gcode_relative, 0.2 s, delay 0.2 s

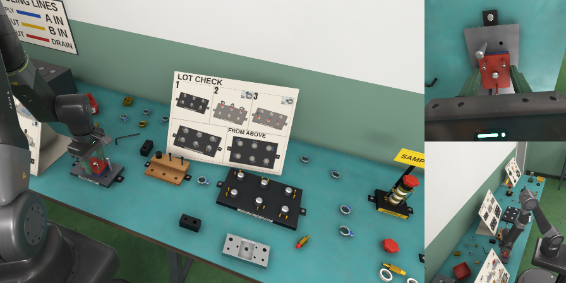R 394 126 41, 0 0 -100, -100 -1 0, 52. Base. Camera -40 -415 716, 70 23 -68, 36 -93 5

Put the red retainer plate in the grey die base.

G91 G1 X0.0 Y0.0 Z0.0 A0.0 B0.0 C0.0 S67.9
